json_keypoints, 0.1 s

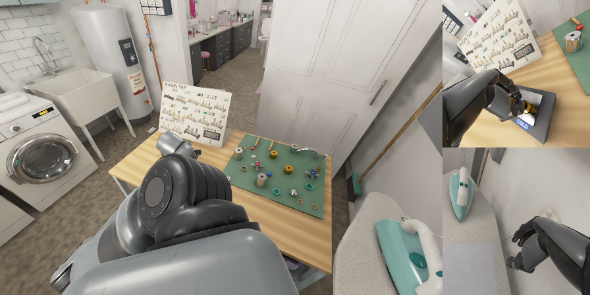R 527 -238 1109, 0 0 -100, 98 18 0, 34, tips 17 21 123, 26 72 125, 6 72 125, -15 72 121. L 47 641 979, 0 3 -100, -23 -97 -3, 13, tips 17 -31 124, 25 -61 125, 6 -62 125, -13 -42 57. Base. Head 77 43. Camera 69 81 1550, 17 72 -68, 97 -23 0
{"right": {"points": [526.8, -237.4, 1228.6, 500.2, -242.7, 1108.6, 553.4, -233.0, 1108.5], "thumb": [16.6, 21.5, 123.4], "index": [25.8, 72.1, 124.8], "middle": [5.6, 72.0, 124.5], "ring": [-14.9, 72.4, 121.0]}, "left": {"points": [46.4, 638.0, 1098.7, 42.8, 624.8, 978.3, 50.4, 657.3, 979.2], "thumb": [17.0, -31.4, 123.6], "index": [24.8, -60.9, 124.8], "middle": [5.6, -61.6, 124.6], "ring": [-13.5, -42.2, 56.9]}, "base": [0.0, 0.0, 0.000], "head": [1.339, 0.743]}

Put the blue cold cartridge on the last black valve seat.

{"right": {"points": [527.0, -237.5, 1228.6, 500.1, -242.9, 1108.6, 553.8, -233.1, 1108.5], "thumb": [16.7, 21.2, 123.7], "index": [25.9, 72.5, 124.8], "middle": [5.6, 72.2, 124.1], "ring": [-15.0, 72.5, 121.0]}, "left": {"points": [46.8, 638.8, 1097.4, 44.5, 631.6, 977.2, 49.2, 651.2, 977.6], "thumb": [17.4, -39.9, 121.4], "index": [24.8, -58.0, 124.0], "middle": [5.6, -56.7, 122.8], "ring": [-13.4, -42.3, 56.8]}}
